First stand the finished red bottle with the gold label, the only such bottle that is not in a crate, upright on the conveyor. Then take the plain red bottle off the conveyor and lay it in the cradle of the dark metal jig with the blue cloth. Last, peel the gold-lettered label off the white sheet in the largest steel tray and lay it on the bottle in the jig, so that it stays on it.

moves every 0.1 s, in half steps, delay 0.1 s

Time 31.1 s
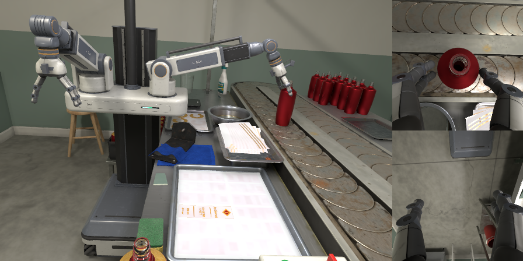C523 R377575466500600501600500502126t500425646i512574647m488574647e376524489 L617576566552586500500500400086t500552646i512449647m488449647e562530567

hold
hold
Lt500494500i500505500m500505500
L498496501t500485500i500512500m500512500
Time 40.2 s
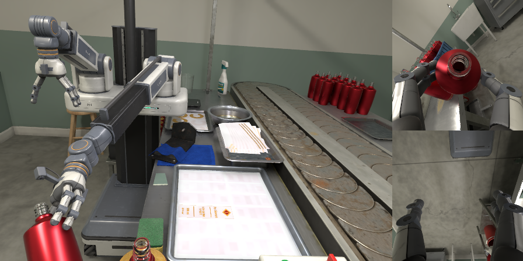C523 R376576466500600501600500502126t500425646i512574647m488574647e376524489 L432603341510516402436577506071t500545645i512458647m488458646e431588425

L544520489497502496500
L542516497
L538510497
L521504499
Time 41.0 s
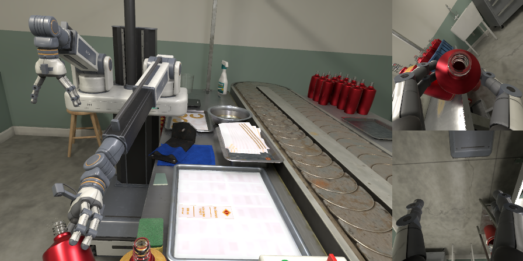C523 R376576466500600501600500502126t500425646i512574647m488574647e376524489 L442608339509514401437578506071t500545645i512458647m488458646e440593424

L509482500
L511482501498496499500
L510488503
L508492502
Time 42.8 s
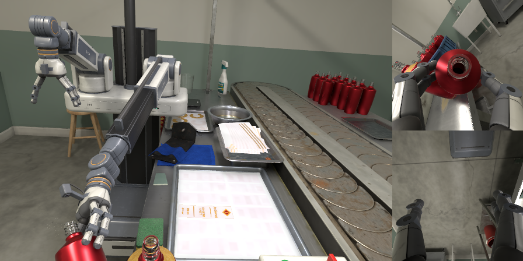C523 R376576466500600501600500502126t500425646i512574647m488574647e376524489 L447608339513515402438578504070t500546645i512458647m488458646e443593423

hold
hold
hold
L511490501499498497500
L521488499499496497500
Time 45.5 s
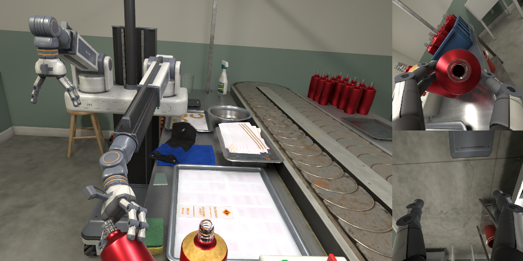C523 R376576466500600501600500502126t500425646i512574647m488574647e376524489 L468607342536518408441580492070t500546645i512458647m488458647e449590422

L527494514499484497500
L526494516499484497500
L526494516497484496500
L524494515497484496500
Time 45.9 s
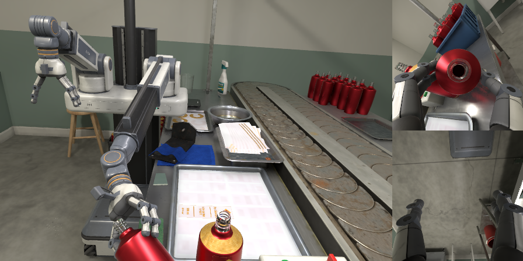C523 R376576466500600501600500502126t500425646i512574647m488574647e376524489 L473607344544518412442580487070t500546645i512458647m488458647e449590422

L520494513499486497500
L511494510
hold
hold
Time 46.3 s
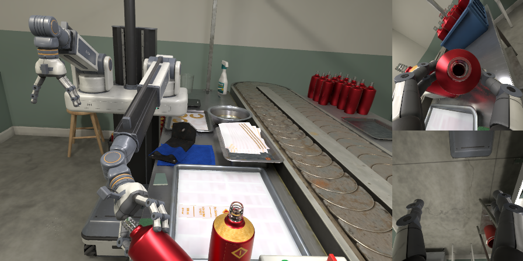C523 R376576466500600501600500502126t500425646i512574647m488574647e376524489 L478607346551517416443580482070t500546645i512458647m488458647e449590422

hold
hold
hold
R505498494501506494500t500505500i500495500m500495500 L503494506
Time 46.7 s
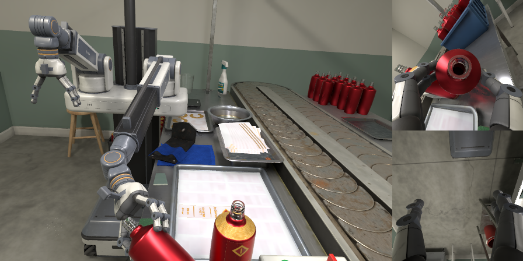C523 R376576466500600501600500502126t500425646i512574647m488574647e376524489 L478607346551517416443580482070t500546645i512458647m488458647e449590422

R512500486505512487500t500512500i500488500m500488500 L508494511
R518502478507518481500t500508503i500494502m500494502 L510494512
R523504474508524477500t500500499i500500499m500500499 L504492509
R525504470508526475500t500500499i500498499m500498499 L485484503
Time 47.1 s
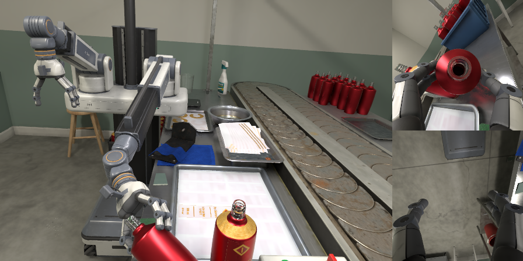C523 R380576462510599504599490492115t500434647i512566648m488566648e373524483 L479607348551517416443580482070t500546645i512458647m488458647e450590424

R527504469509526473500i500498499m500498499 L463474497
R527504469509528471500t500503499i500497499m500497499 L449464494498500499500
R527504469509528471500t500508501i500494501m500494501 L449460498499498502500
R527504469509526473500t500521502i500484502m500484502 L456454515502496513500
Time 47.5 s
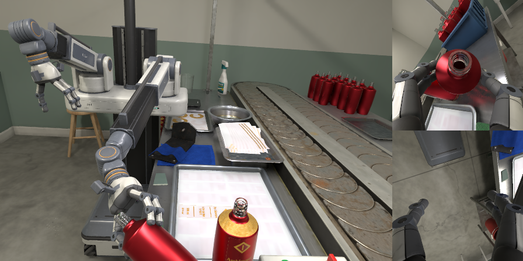C523 R386578455531595507592472471110t500436646i512563647m488563647e368527475 L472602347551518416443580482071t500546645i512458647m488458647e443585423

R526504468509526473500t500502501i500497501m500497501 L469448533506492523500
R526504471509526473500t500494499i500505499m500505499 L474442545508490529500
R526504471509528473500 L473440547508490531500
R526502471510528472500 L471440546510490532500
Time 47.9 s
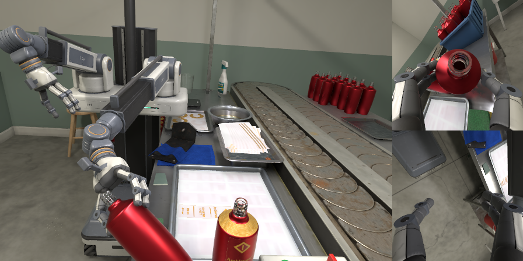C523 R392579448550587506577459452102t500440647i512559648m488559648e364532469 L465592354551532420430569482071t500546645i512458647m488458646e438568428

R527504469510526472500t500498499 L471442546510490532500
R527504469509526473500 L472446549510490532500
R527504469509526473500 L474450550510490532500
R526504471510526472500 L475452548510490532500
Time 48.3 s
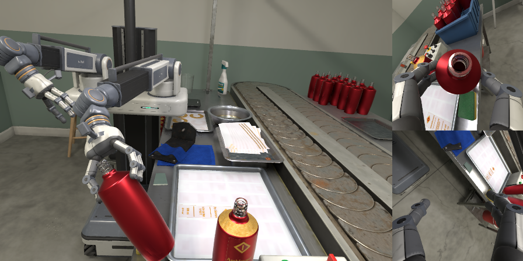C523 R399580441567574501557450435108t500437646i512562647m488562647e361539465 L459582364546551427416551482070t500546645i512458647m488458647e435550434

R526504471510526472500 L476454546510490532500
R529504470510526472500 L475458548512490533500
R529504470510526472500 L477460549512490533500
R527504469512526472500 L477462549512490533500
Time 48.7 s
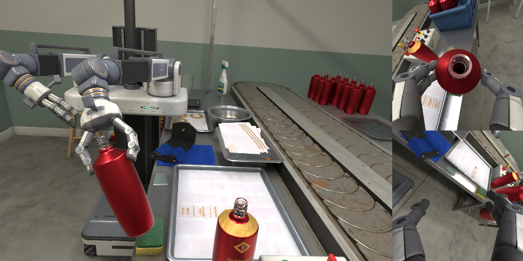C523 R405581434580559492532446422108t500437645i512562647m488562647e360548464 L453575374536568436407530479070t500546645i512458647m488458647e436535438

R527504469511528474500 L478464547512490533500
R527504469511528474500 L480468543510490532500
R529504470510526472500 L484472539510492528500
R529504470510526472500 L488478532507494522500
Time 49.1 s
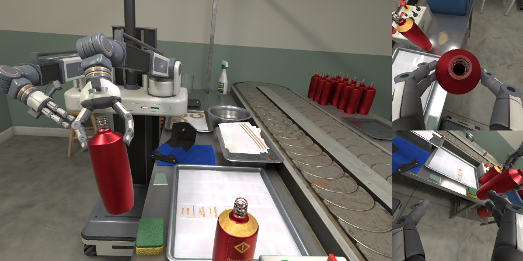C523 R411583426587544480505450413108t500437645i512562647m488562647e361556464 L448569384522580444404509474070t500546645i512458647m488458647e439525442

R528504467512526472500 L491482522504496513500
R527504469512526472500 L495488513503498506500
R527506469512526472500
R529504470512526472500
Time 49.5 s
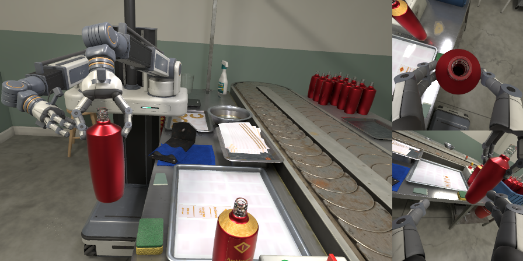C523 R417584419590528466479460411108t500437645i512562647m488562647e366565465 L446567387516584448404501472070t500546645i512458647m488458647e440522443

R528504467512526472500 L499494502499500502500
R528504467512526472500
R527502469512526472500
R529502470512524472500 L501494503
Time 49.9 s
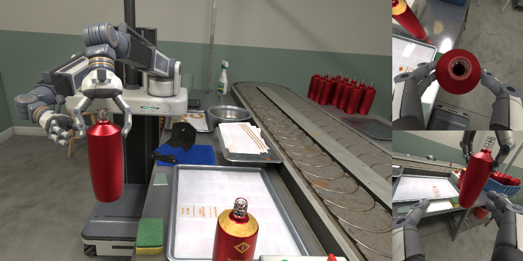C523 R423585411586514451456475414108t500437645i512562647m488562647e372572466 L446567387516584448404500472070t500546645i512458647m488458647e441522443

R527502469511524474500
R526502471510524476500
R525500474510522476500
R518500482507518481500
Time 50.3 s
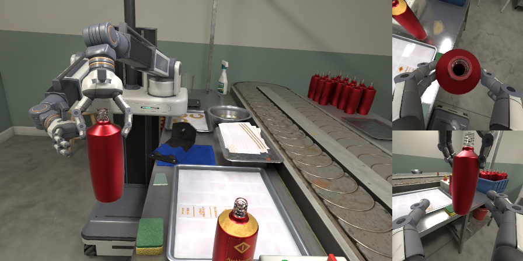C523 R429586404578503438438492422108t500437645i512562647m488562647e381578467 L446567387516584448404500472070t500546645i512458647m488458647e441522443

R513500489506512489500
R505498496503506495500
hold
R499496502
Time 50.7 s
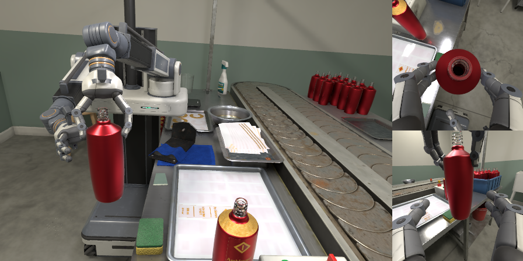C523 R431586401573500432432500427108t500437645i512562647m488562647e384579467 L446567387516584448404500472070t500546645i512458647m488458647e441522443

hold
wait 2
R501494503
R500494504 L501496503
hold
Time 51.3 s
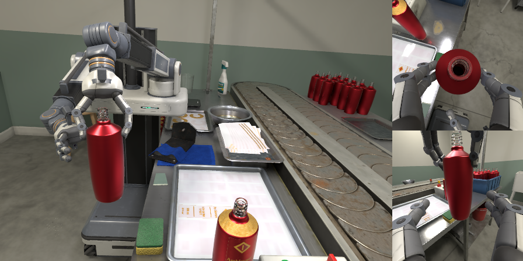C523 R431586401573500432432500427108t500437645i512562647m488562647e384579467 L446567387516584448404500472070t500546645i512458647m488458647e441522443

hold
hold
R517496484t500503500i500499500m500499500
R534496466t500509501i500494501m500494501
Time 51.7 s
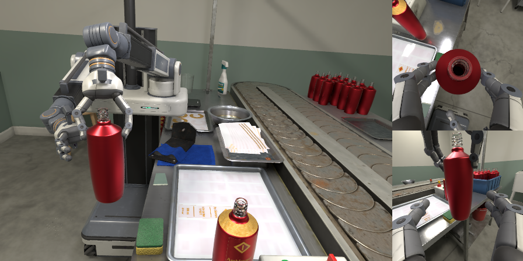C523 R432586400573500432432500427107t500437645i512562647m488562647e385579466 L446567387516584448404500472070t500546645i512458647m488458647e441522443

R545496456t500504500i500497500m500497500
R548496455t500503500i500496500m500496500
R543496461i500497499m500497499
R537496468
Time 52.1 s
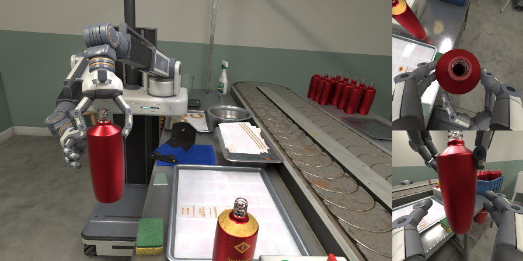C523 R441586390574500432432500426096t500443646i512556647m488556647e393579456 L446567387516584448404500472070t500546645i512458647m488458647e441522443

R529496475t500507501i500493501m500493501
R525496479t500520500i500484501m500484501
R515496488t500499499i500501500m500501500
Rt500493499 L498494504
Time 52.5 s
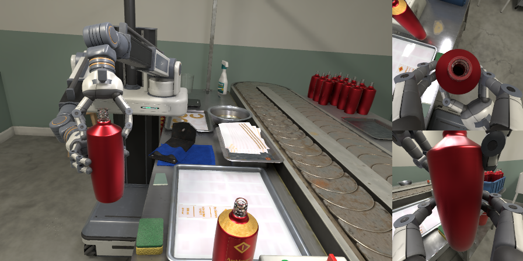C523 R446586385573500432432500427078t500453646i512548647m488548647e397579451 L446567387516584448404501472070t500546645i512458647m488458647e441522443

Rt500489499i500509499m500508499
Rt500501500i500497500m500497500
Rt500513500i500489500m500489500
Rt500516500m500488500
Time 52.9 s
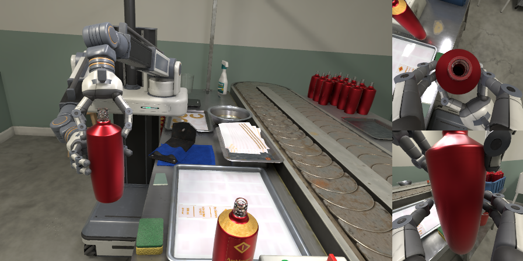C523 R447585385573500432432500427084t500449646i512550647m488550647e397579451 L446567387516584448404500472070t500546645i512458647m488458647e441522443

Rt500510500i500489500m500495500
Rt500498500i500497500m500497500
Rt500512499i500487499m500486499
Rt500526495i500477497m500477497
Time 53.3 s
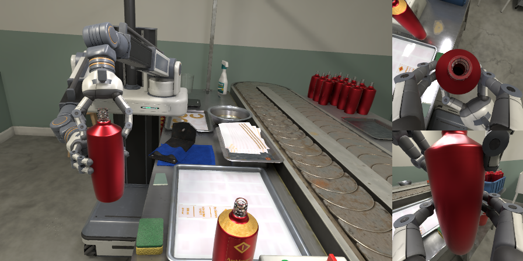C523 R447586385573500432432500427075t500454646i512546647m488546647e397579451 L446567387516584448404501472070t500546645i512458647m488458647e441522443

Rt500531494i500474497m500475497
Rt500534492i500470495m500470495
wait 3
L499496502t500482498i500514498m500514499
Lt500501500i500501500m500501500
Lt500502500i500499500m500499500
Lt500502500i500498500m500498500
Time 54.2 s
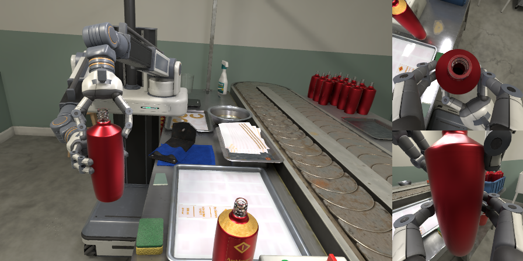C523 R447586385573500432432500427072t500456645i512545647m488545646e397580451 L446567387516584448404500472075t500548645i512456647m488456647e441522443

Lt500503500i500497500m500497500
L501498503t500507500i500491500m500492500
Lt500510500i500488500m500487500
Lt500507500m500490500
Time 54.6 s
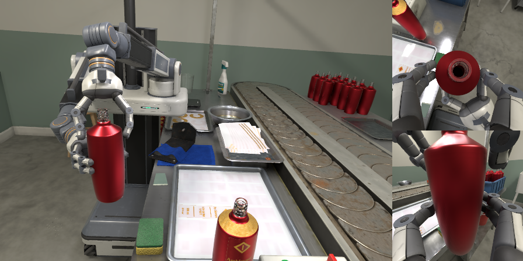C523 R447586386573500432432500427072t500456645i512545647m488545646e397580451 L446567387516584447404500472089t500555646i512448647m488448647e441522443

Lm500495500
hold
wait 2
L497486510t500503500i500497500m500497500
L493466521
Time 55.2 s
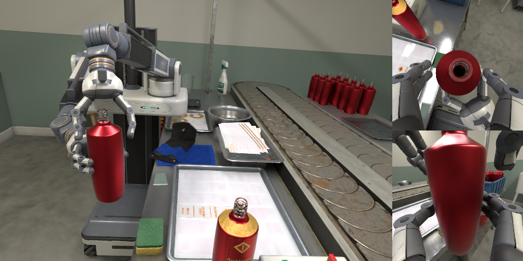C523 R447586385573500432432500427072t500456645i512545647m488545646e397580451 L446567387516584447404500472098t500558646i512443647m488443647e441522443

L489440535t500505500i500495500m500496500
L486420544
L497426519496500500500
L519452463490498502500
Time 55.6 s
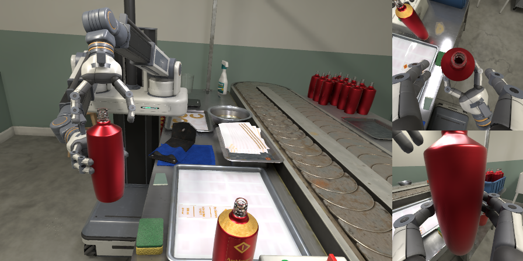C523 R447586386573500432432500427072t500456645i512545647m488545646e397580451 L444554394516583447404500472107t500563646i512438647m488439647e439511449

L543478421484498501500
L560492412481498501500
L574502423479498501500
L587512437479498498500
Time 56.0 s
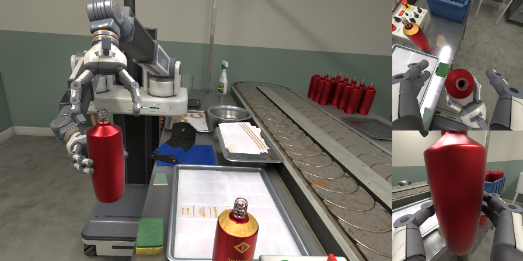C523 R447586385573500432432500427072t500456645i512545647m488545646e397580451 L454550378516577438404496471108t500563646i512438647m488439647e449512438

L594526454478500495500
L599538470476500494500
L598548486477500492500
L597556496478500491500
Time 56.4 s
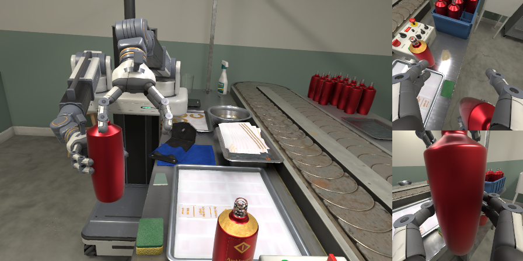C523 R447586385573500432432500427072t500456645i512545647m488545646e397580451 L474557368518566427404494471108t500563646i512438647m488439647e465525438

L593562503478500491500
L589566506476500490500
L588568508476500490500
L586570509479500489500
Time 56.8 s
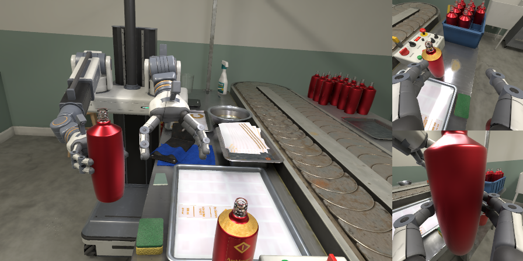C523 R447586385573500432432500427072t500456645i512545647m488545646e397580451 L494571368522552417404496472108t500563646i512438647m488439647e479544444

L581570509479500489500
L575564508480500490500
L564552506484498492500
L547536504488498494500
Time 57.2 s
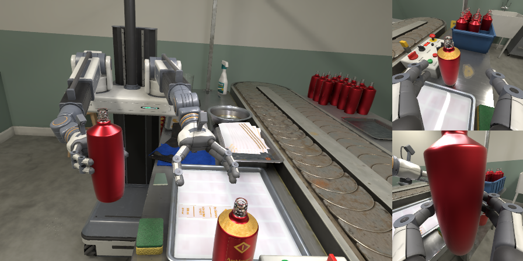C523 R447586385573500432432500427072t500456645i512545647m488545646e397580451 L511585369525538411404499473108t500563646i512438647m488439647e491563448

L527520505491500495500
L512508504496500498500
hold
hold
